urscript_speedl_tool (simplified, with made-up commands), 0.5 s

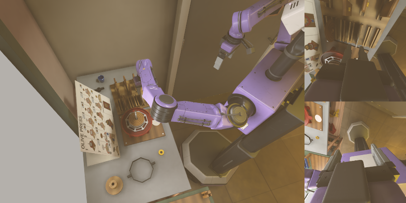R 351 653 626, 0 100 0, 70 0 71, 94. L -49 948 646, -10 99 -6, 93 11 34, 25. Base. Camera 1085, 2 86 52, 100 -2 0

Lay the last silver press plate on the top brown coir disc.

right: speedl(in_tool([0.000, 0.000, 0.000, 0.00, 0.00, 0.00]), a=5)
right: rq_move(0)
left: speedl(in_tool([0.012, 0.002, 0.019, -0.09, 0.02, 0.01]), a=5)
left: rq_move(188)
set_base([0.000, 0.000, 0.000])
